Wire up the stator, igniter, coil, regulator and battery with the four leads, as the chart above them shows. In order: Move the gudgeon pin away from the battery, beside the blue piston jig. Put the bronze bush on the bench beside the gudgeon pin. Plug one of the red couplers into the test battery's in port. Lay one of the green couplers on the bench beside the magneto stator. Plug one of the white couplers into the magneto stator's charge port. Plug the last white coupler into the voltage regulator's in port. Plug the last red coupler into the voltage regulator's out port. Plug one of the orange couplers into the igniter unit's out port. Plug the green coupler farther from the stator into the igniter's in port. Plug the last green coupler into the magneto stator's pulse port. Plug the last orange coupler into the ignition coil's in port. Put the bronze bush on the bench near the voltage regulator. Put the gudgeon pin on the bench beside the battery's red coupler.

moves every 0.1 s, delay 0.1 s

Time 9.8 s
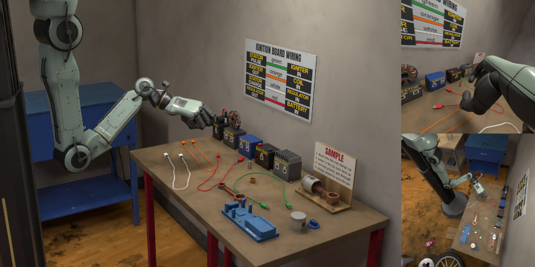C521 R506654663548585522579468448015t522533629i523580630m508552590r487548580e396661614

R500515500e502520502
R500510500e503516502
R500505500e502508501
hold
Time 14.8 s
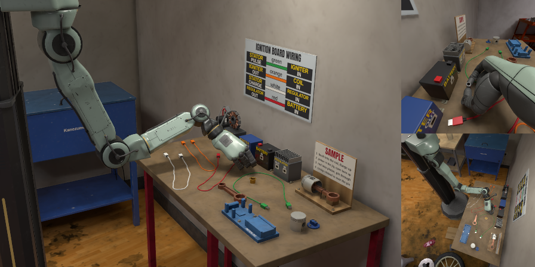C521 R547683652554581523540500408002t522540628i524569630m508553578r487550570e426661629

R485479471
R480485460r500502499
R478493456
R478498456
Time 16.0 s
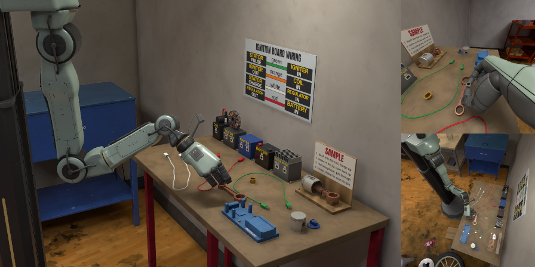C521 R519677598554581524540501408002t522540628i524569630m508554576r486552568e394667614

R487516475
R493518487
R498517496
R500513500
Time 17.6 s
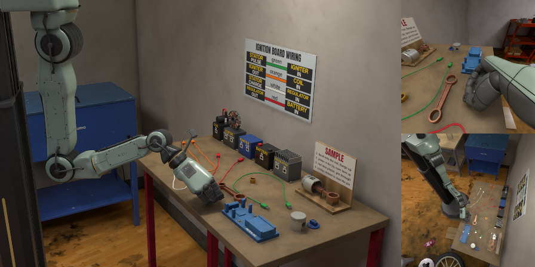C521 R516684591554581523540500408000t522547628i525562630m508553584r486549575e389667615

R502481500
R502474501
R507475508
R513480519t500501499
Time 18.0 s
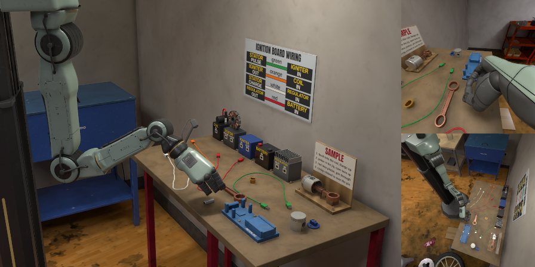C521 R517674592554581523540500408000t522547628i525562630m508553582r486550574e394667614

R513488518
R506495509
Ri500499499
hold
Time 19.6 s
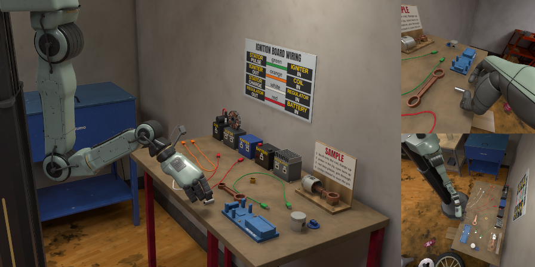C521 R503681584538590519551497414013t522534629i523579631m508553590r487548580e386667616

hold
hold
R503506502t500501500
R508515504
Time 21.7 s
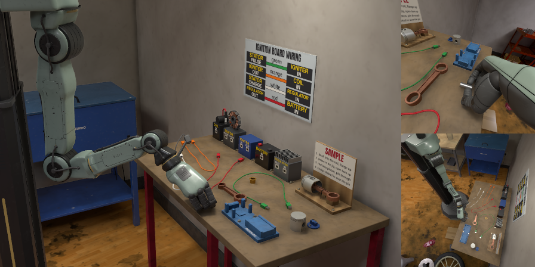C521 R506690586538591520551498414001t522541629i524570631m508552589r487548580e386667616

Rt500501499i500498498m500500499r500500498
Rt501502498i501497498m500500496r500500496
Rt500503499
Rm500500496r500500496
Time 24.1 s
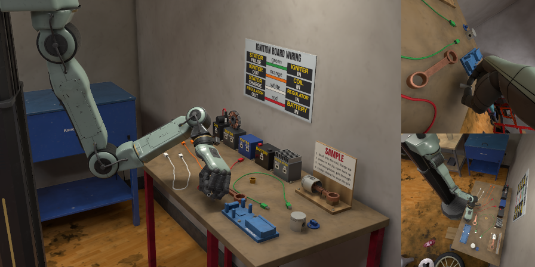C521 R508683586469589466566495425000t523542629i524569631m508553582r487550573e423663617

R504499503488497513500
R504499503488497513500
R504500504488497512500
R504501504488497512500
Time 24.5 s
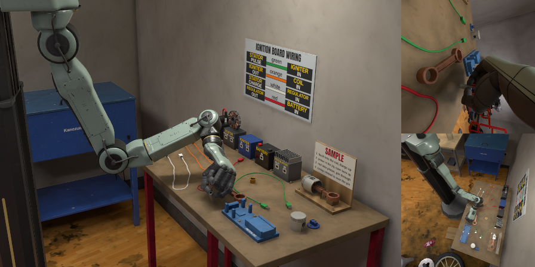C521 R510682587455573449570494429000t523542629i524569631m508553582r487550573e430661621

R503503504488497512500
R503503503489497510500
R502503503491497508500
R501502502494498506500
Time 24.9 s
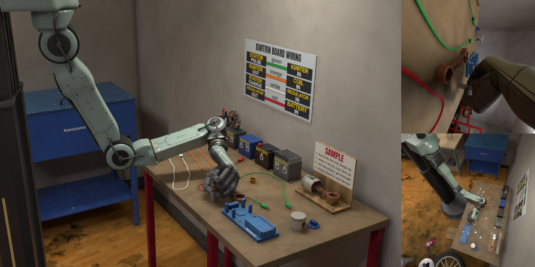C521 R510683588447556436574495433000t523542629i524569631m508553582r487550573e434659623

R501501501496499504500
hold
hold
R500501500
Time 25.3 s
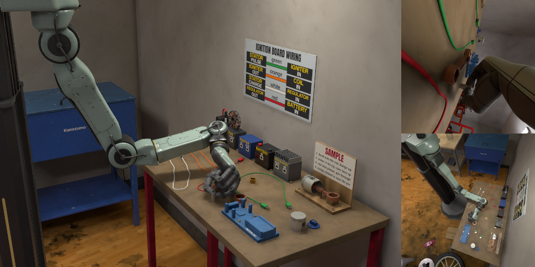C521 R511683588445551434575495434000t523542629i524569631m508553582r487550573e435659624

R500502500
R500502500
hold
R499501500t500502499i500498499
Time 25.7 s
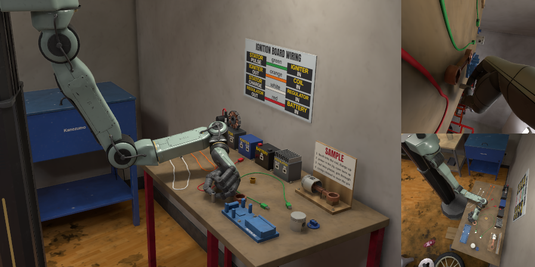C521 R511683588445551434575495434000t523542629i524569631m508553582r487550573e435659624

Rt500501500i500499500
Rt500499500i500501500
hold
Rt500498500i500501500
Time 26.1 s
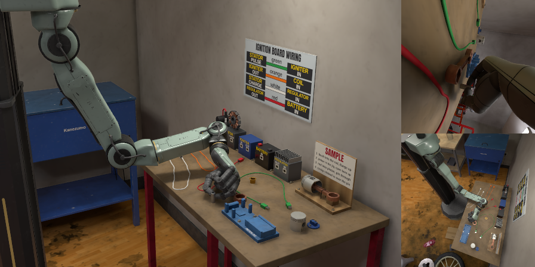C521 R510684588445551434575495434001t522541629i524570631m508553582r487550573e434659624

Ri500502500
Rt500497500i499504500m500500502r500499502
Rt500494500i499507499m500500505r500499504
Rt500493501i499507499m500500506r500499505
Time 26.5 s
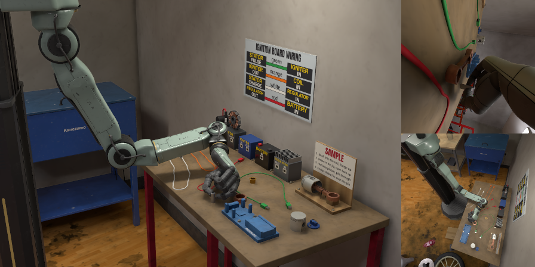C521 R510684588445551434575495434006t522538629i524574631m508552584r487549575e434659624

Rt500496500r500499504
Rm500500503r500500503
Rr500500502
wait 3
R501500501
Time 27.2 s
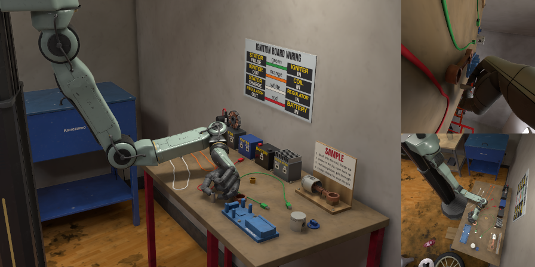C521 R510684588445551434575495434013t522534629i523579630m508552589r487549580e434659624

R502499502t500499500i500501500
R503494503
R503489504
R502491503t500499500
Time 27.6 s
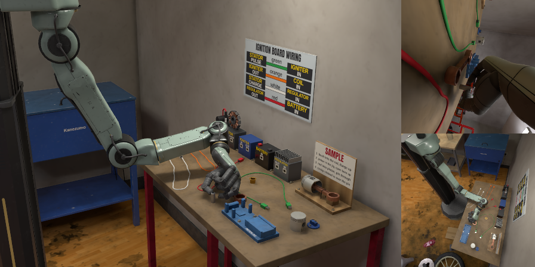C521 R511682589445551434575495434014t522533629i523580630m508552589r487549580e436658625

hold
R500500500
hold
Rt500498500i500502500
R502497501503500497500t500496500i499504500
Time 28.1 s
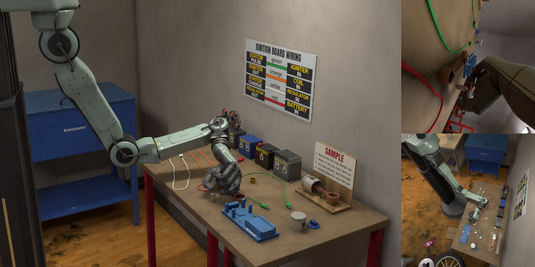C521 R512681590445551434575495434015t522532629i523580630m508552589r487549580e436658625

R504494502506500494500
R507490504510500492500t500498500
R509487506513500490500
R511488509514500489500
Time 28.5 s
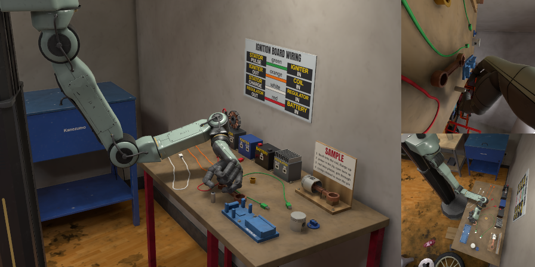C521 R514678591451564440575495434020t522529629i523584630m508552589r487549580e436658624

R512491511513501489500
R512493512513501489500
R512494513514500489500
R512495513514500488500
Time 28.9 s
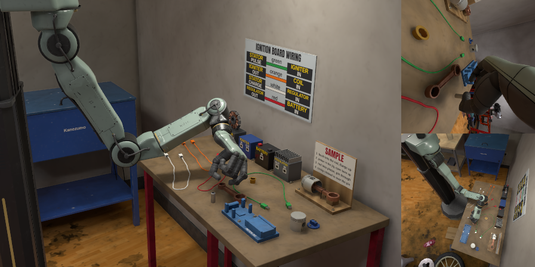C521 R520675597463582456573496432020t522529629i523584630m508552589r487549580e438657623

R512497513513501488500
R512498513513501489500
R512499514514500489500
R512500514514500488500
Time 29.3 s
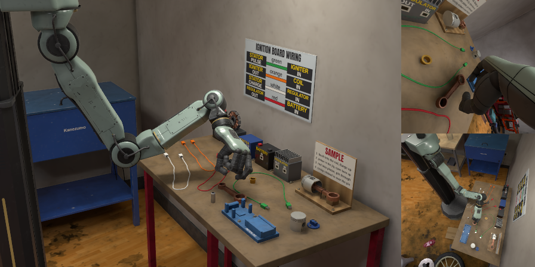C521 R527674605481595477572498431020t522529629i523584630m508552589r487549580e438658622

R512501513513501488500
R513501513513501488500
R513502513513501488500
R513503513513501488500
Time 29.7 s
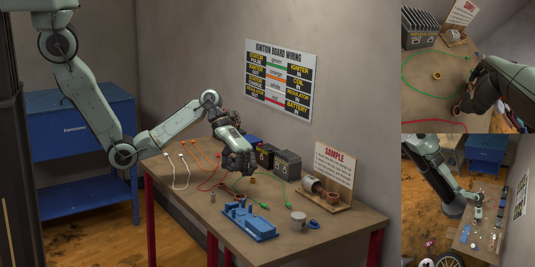C521 R533675611497600494571498430020t522529629i523584630m508552589r487549580e435659620

R512505512513501488500
R512506512513501487500
R512507512513500487500
R510508510513501488500
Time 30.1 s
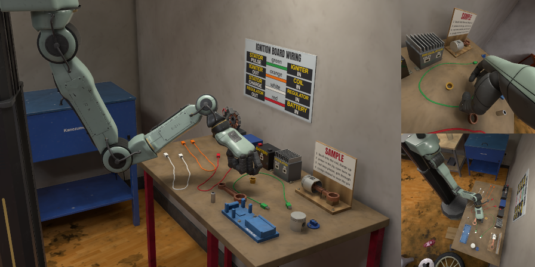C521 R540677618517597516570499429020t522529629i523584630m508552589r487549580e430661618

R508509508513501488500
R505509505511501490500
R503507503507501492500
R501503501504500496500
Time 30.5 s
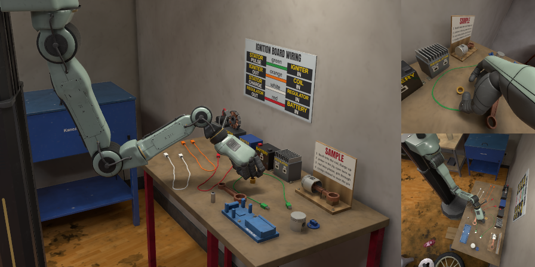C521 R543680621531591529569500427020t522529629i523584630m508552589r487549580e422664616

R500501500
hold
hold
R504510504498500498500
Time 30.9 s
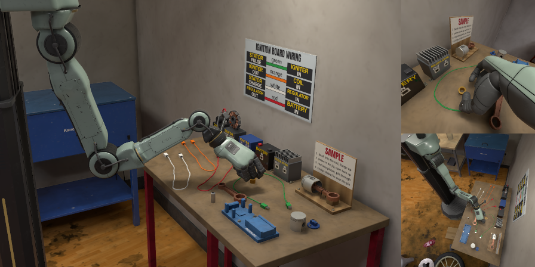C521 R544681621532589532569500428020t522529629i523584630m508552589r487549580e422664616

R508519508497500497500
R507520508
R505515505t500502500i500498500
R502509502t500501500i500499500
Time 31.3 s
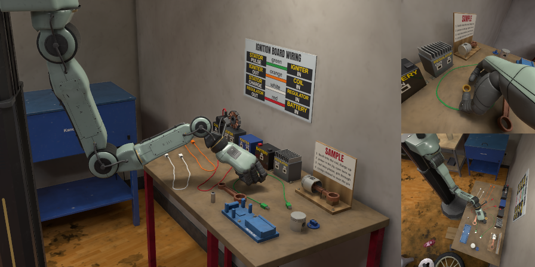C521 R547688624534589529569497428020t522529629i523584630m508552589r487549580e421664617

R500504501t500502499i500498499m500500498r500500498
Rt500502500i500498500m499500500r500499500
Rt500501500i500498500m500500499r500500499
R500500500m500500501r500500501
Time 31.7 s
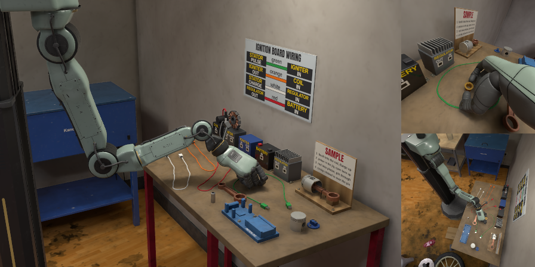C521 R547689624535589529569497428017t522531628i523581630m508552589r487548579e421664617

Rt500503500i500497500
Rt500504500i501495500
Rt500504500
Rt500503500i501495500
Ri500495500
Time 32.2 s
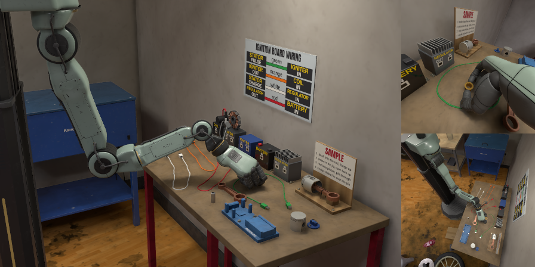C521 R547689624535589529569497428010t522535629i524576630m508552589r487548579e421664617

Rt500498500i500499500
Rt500499499i500500499m500500498r500500498
Rt500501499i500498499m500500497r500500497
Rm500500496r500500496
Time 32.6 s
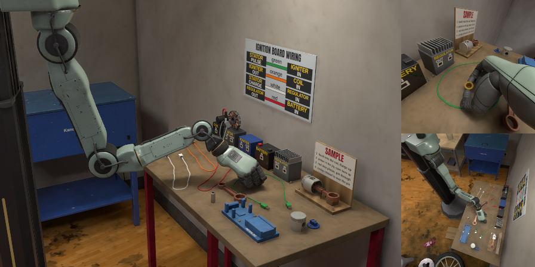C521 R547689624535589529569497428010t522535628i524574630m508552588r487548578e421664617

Ri500498500m500500497r500501497
Rt500501500m500500498
Rt500501500i500499500
R500499500m500500499r500500499
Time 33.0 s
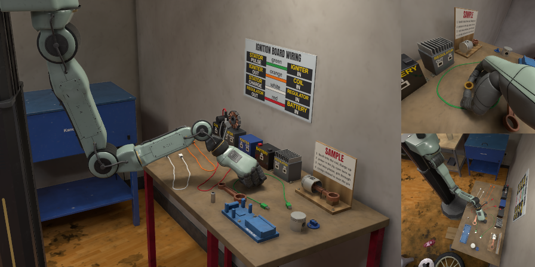C521 R547689624535589529569497428007t522536628i524573630m508552584r487549575e421664617

R500493500t500501500
R497486498500501500500i500498499
R485481491500503500500t500501500
R472480483500505500500
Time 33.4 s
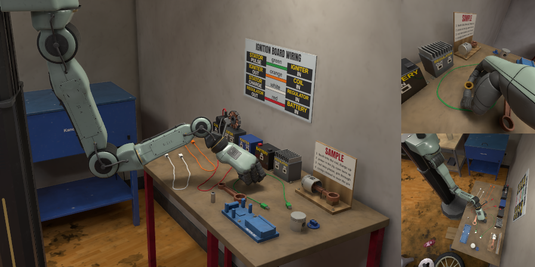C521 R544684622536589528567497426006t522537628i524572630m508552584r487549574e420664617

R463486477500507500500t500502500
R459493475500509500500
R458497474500510500500
R458499475500510501500
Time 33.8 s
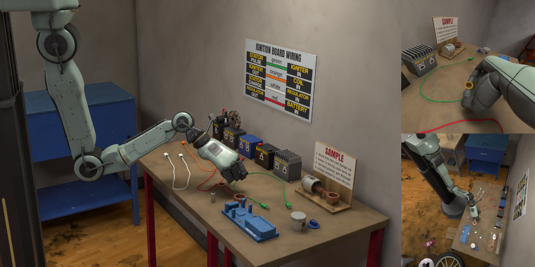C521 R527680612539589524558496418006t522537629i524572630m508552584r487549574e405667615

R458500475500511501500
R458500474500511500500
R458501474500510500500
R459504475500510501500
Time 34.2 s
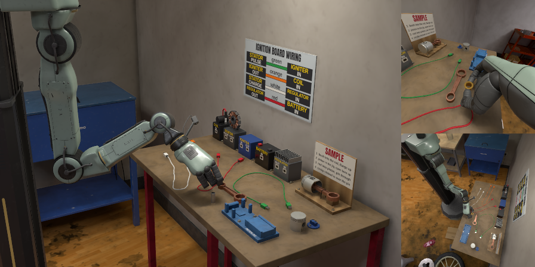C521 R509679601543589518544497410006t522537629i524572630m508552584r487549574e389667614

R469511482500510501500
R481517489499510501500
R491520495499508501500
R498518499500506500500
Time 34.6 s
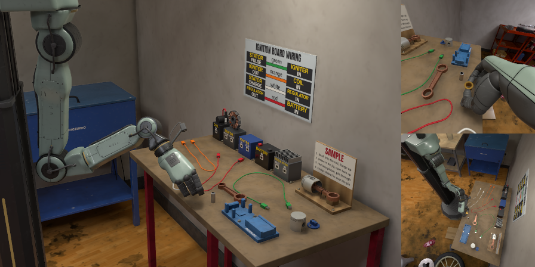C521 R499686595544589512531497405006t522537629i524572630m508552584r487549574e379666614

R500513500
R500507500
R500503500
hold
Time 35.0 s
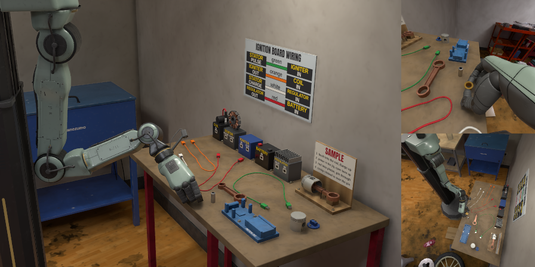C521 R499689595545589510529497404006t522537629i524572630m508552584r487549574e379666613

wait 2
Rt500501499i500499500
Rt500500499i500499500
R500501500t500499500i500501500
hold
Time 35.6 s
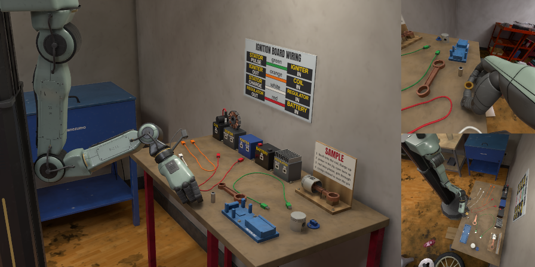C521 R499690595545589510529497404006t522537628i524572630m508552584r487549574e379666613

Rt500498501i500502500
hold
Rt500496501i500503500
Rt500496500
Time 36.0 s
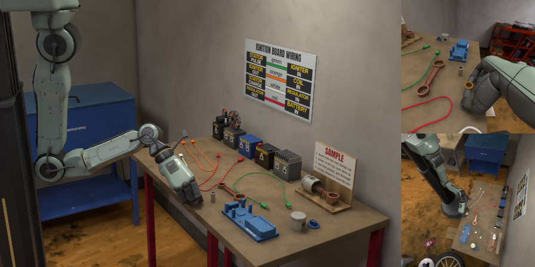C521 R499690595545589511529497404008t522536629i524574631m508552584r487549574e379666613

Rt500496500
Rt500497500
Rt499494501i499504500m500500501r500500501
Rt500492501i499506500m500500503r500499503
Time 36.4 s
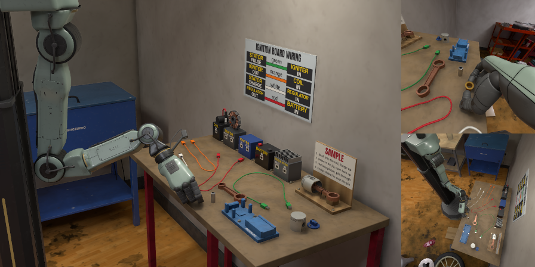C521 R499690595544589511529497404013t523532628i524577630m508552584r487549574e379666613

Rm500500504r500499504
Rt499495500m500500504r500499504
hold
Rt499499500i500501500m500500502
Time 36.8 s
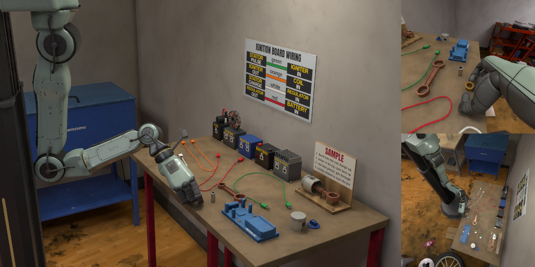C521 R499690595544589511529497404023t522525628i523582630m508552589r487548579e379666613

R500498500
R499494500t499501501
R499487501t500503500
R498479503t500504500r500500501
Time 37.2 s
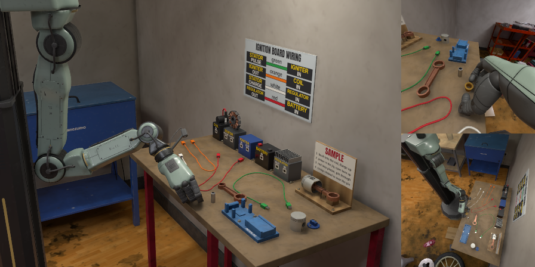C521 R499687595545589511529497404023t522526629i523583631m508552590r487548579e379666613

R498480504
R499490503
hold
Rt500501500
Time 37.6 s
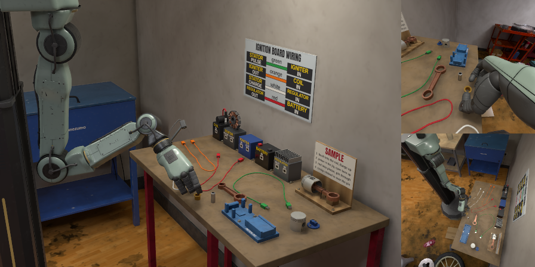C521 R498682596545589510529497404020t522529629i523583631m508552590r487548580e381666613

hold
R502498504500498500500t500502500i500497500
R504496510499494498500t501500500i500499500
R506492519498490497500t500501499i500498499m500500498r500501498
R508487529498486496500t500502500i500499500m499500500r500501500
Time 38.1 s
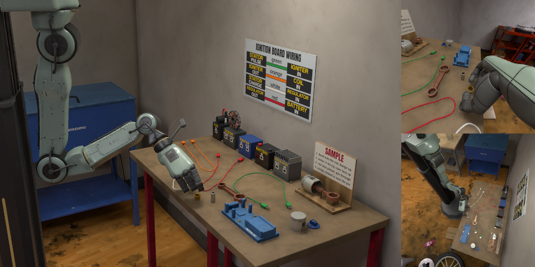C521 R500680601545588513537495407018t522530628i523581630m508552589r487548580e380666613

R510484535499483495500t500501500i500498500m500500499r500500499
R510483536499482495500i500498500m500500498r500500498
R510485536499482496500i500500501m500500501r500500501
R511488538499482496500t500502500i500499500m500501500r500500499
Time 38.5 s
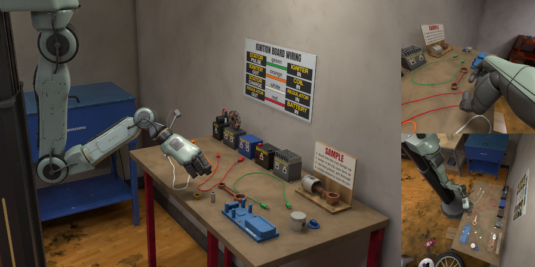C521 R505672619546585524562488422016t522531628i523580631m508552588r487549579e381666611

R512492539499482497500t500501500i500501500m500500502r500500502
R512496540499482497500
R512499540499482498500
R512500540499482499500
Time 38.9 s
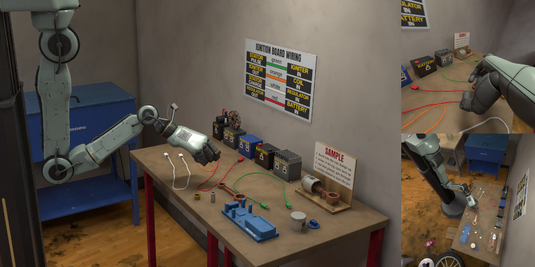C521 R510670635542585532578485439015t522532628i523581630m508552589r487549580e385667611

R513501539499482499500i500499500
R512502539499482500500
R512503539499482501500
R512506540499482501500
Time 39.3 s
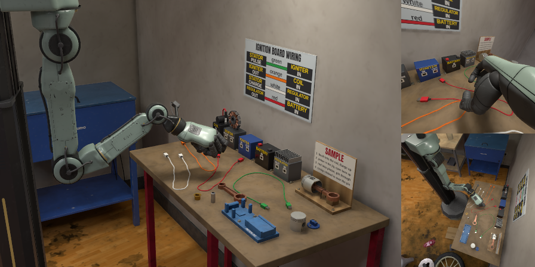C521 R515671653532586540591483462015t522532628i523580630m508552590r487549580e394667614

R512508537498482501500
R510510532498482502500
R507511524499485502500
R504511515500488502500
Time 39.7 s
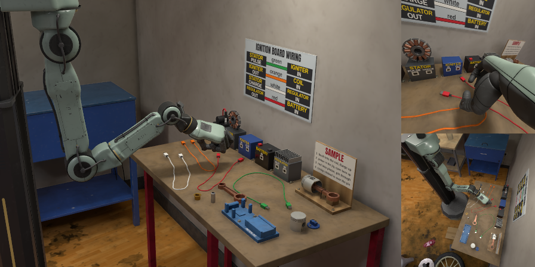C521 R519676667519588544598485487014t522532628i523580630m508552590r487549580e403667617

R502508508500492501500
hold
hold
hold
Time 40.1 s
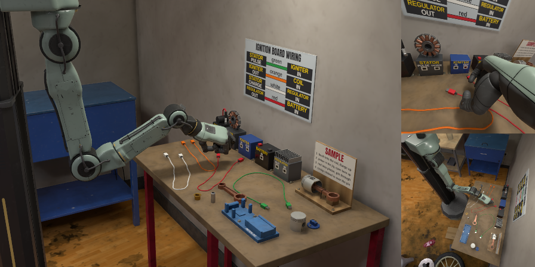C521 R519678669515588545599486494014t522532628i523580630m508552590r487549580e405667617

R500508510499500503500
R500515520497500506500
R501517524497501507500
R501516522497501507500
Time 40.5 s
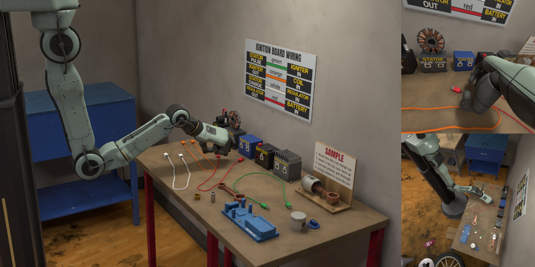C521 R519683676509590542600493494014t522532628i523580630m508552590r487549580e409666620

R501515516498500505500
R500514509t500501500i500498500
R500511504500500501500i500499500
R500508501t500506498i501495498m500500498r500500498
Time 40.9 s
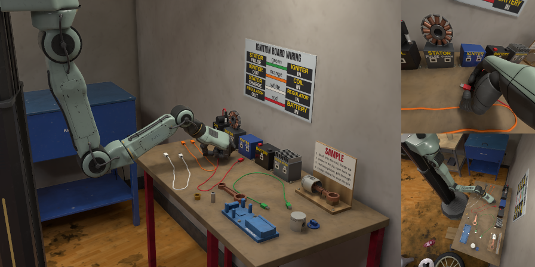C521 R519689681504591540600498494013t522533629i523579630m508552590r487549580e411666621

Rt500503500i500498500m500501500r500499500
R500501500t500503499i500496499m500500499r500500499
Rt500506498i501493498m500500497r500500497
Rt501513495i502487494
